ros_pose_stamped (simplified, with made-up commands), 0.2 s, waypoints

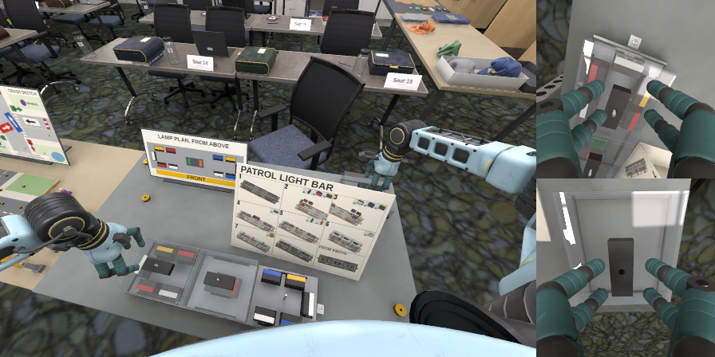R 494 -453 954, 0 0 -100, 93 -38 0, 40, tips 19 -29 131, 19 28 131, -19 28 131, -19 -28 131. L 331 319 1001, 0 0 -100, 100 -1 0, 42, tips 19 29 131, 19 -29 131, -19 -30 131, -19 30 131. Base. Camera 127 -11 1531, 60 -9 -79, -15 -99 0
right_pose: {position: {x: 0.4944, y: -0.4525, z: 0.9539}, orientation: {x: -0.830, y: -0.558, z: 0.000, w: 0.001}}
right_gripper: {position: 0.0404}
right_thumb: {thumb_x: 0.0186, thumb_y: -0.0286, thumb_z: 0.1309}
right_index: {index_x: 0.0186, index_y: 0.0280, index_z: 0.1310}
right_middle: {middle_x: -0.0186, middle_y: 0.0279, middle_z: 0.1312}
right_ring: {ring_x: -0.0186, ring_y: -0.0283, ring_z: 0.1309}
left_pose: {position: {x: 0.3313, y: 0.3195, z: 1.0010}, orientation: {x: -0.710, y: -0.704, z: 0.002, w: 0.001}}
left_gripper: {position: 0.0422}
left_thumb: {thumb_x: 0.0186, thumb_y: 0.0293, thumb_z: 0.1314}
left_index: {index_x: 0.0186, index_y: -0.0292, index_z: 0.1306}
left_middle: {middle_x: -0.0186, middle_y: -0.0296, middle_z: 0.1306}
left_ring: {ring_x: -0.0186, ring_y: 0.0297, ring_z: 0.1313}
base: {forward: 0.0000, left: 0.0000, turn_left: 0.000}

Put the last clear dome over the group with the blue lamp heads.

right_pose: {position: {x: 0.4897, y: -0.4509, z: 0.9342}, orientation: {x: -0.830, y: -0.558, z: 0.000, w: 0.001}}
right_gripper: {position: 0.0427}
right_thumb: {thumb_x: 0.0186, thumb_y: -0.0297, thumb_z: 0.1309}
right_index: {index_x: 0.0186, index_y: 0.0293, index_z: 0.1310}
right_middle: {middle_x: -0.0186, middle_y: 0.0293, middle_z: 0.1312}
right_ring: {ring_x: -0.0186, ring_y: -0.0301, ring_z: 0.1309}
left_pose: {position: {x: 0.3313, y: 0.3193, z: 1.0010}, orientation: {x: -0.710, y: -0.704, z: 0.002, w: 0.001}}
left_gripper: {position: 0.0427}
left_thumb: {thumb_x: 0.0186, thumb_y: 0.0292, thumb_z: 0.1315}
left_index: {index_x: 0.0186, index_y: -0.0293, index_z: 0.1306}
left_middle: {middle_x: -0.0186, middle_y: -0.0290, middle_z: 0.1308}
left_ring: {ring_x: -0.0186, ring_y: 0.0296, ring_z: 0.1314}
base: {forward: -0.0001, left: 0.0001, turn_left: 0.000}
